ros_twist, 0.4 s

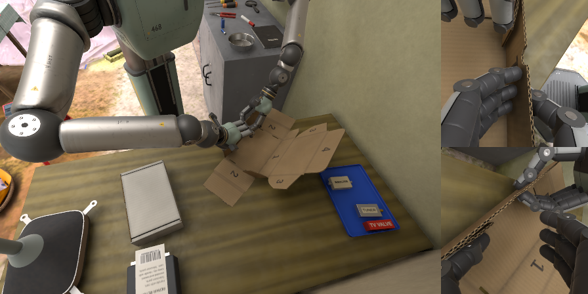R 465 12 81, -1 70 -71, 22 69 69, 58, tips 0 -39 145, 23 37 147, 0 37 147, -23 38 147. L 429 91 45, 0 -68 -73, -100 -7 7, 0, tips 0 12 145, 23 -1 145, 0 -4 145, -23 -7 145. Base. Camera 732 -359 674, -40 40 -82, 69 73 2

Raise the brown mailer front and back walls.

right_twist: {linear: {x: 0.101, y: -0.098, z: 0.020}, angular: {x: 0.00, y: 0.00, z: 0.00}}
right_gripper: {position: 0.059}
right_thumb: {thumb_x: 0.000, thumb_y: 0.000, thumb_z: 0.000}
right_index: {index_x: 0.000, index_y: 0.000, index_z: 0.000}
right_middle: {middle_x: 0.000, middle_y: 0.000, middle_z: 0.000}
right_ring: {ring_x: 0.000, ring_y: 0.000, ring_z: 0.000}
left_twist: {linear: {x: 0.000, y: 0.000, z: 0.000}, angular: {x: 0.00, y: 0.00, z: 0.00}}
left_gripper: {position: 0.000}
left_thumb: {thumb_x: 0.000, thumb_y: 0.000, thumb_z: 0.000}
left_index: {index_x: 0.000, index_y: 0.000, index_z: 0.000}
left_middle: {middle_x: 0.000, middle_y: 0.000, middle_z: 0.000}
left_ring: {ring_x: 0.000, ring_y: 0.000, ring_z: 0.000}
cmd_vel: {linear: {x: 0.000, y: 0.000}, angular: {z: 0.000}}
